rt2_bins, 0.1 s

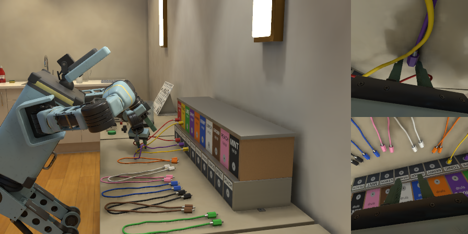R 522 -226 222, 58 0 -82, 0 100 0, 38. L 525 220 17, 22 45 -87, -89 45 0, 30. Base. Camera 296 -1735 557, 21 96 -19, 98 -21 -1

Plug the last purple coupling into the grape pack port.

0 128 128 128 128 128 128 166 125 123 127 128 128 128 185 128 128 128
